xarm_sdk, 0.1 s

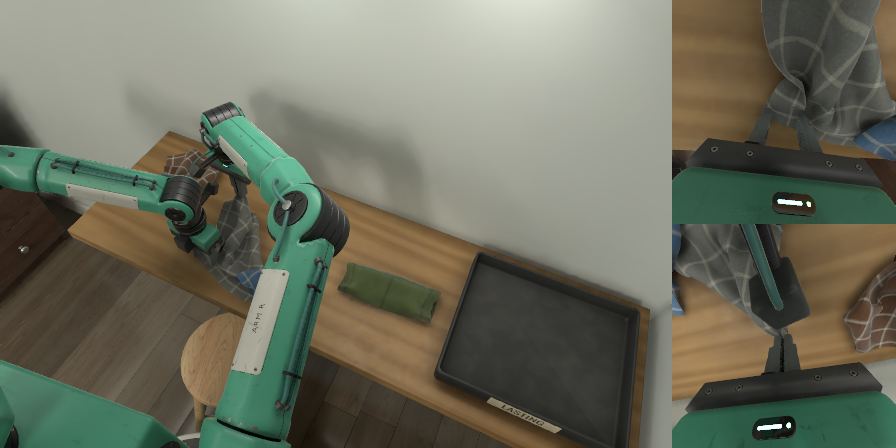R 701 47 88, 0 0 -100, 22 98 0, 3. L 545 79 15, 0 -1 -100, -24 -97 1, 37. Base. Camera 85 -393 927, 57 18 -80, 31 -95 0
right.set_servo_cartesian([701.1, 47.3, 88.3, -179.9, 0.3, 167.4])
right.set_gripper_position(22)
left.set_servo_cartesian([545.3, 78.6, 15.0, 179.7, -0.2, -14.1])
left.set_gripper_position(285)
base.move(0.0, 0.0, 0.0)

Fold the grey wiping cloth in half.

right.set_servo_cartesian([701.4, 47.4, 88.1, -179.9, 0.2, 167.4])
right.set_gripper_position(40)
left.set_servo_cartesian([545.8, 79.0, 13.1, 179.7, -0.1, -14.1])
left.set_gripper_position(286)
base.move(0.0, 0.1, 0.0)
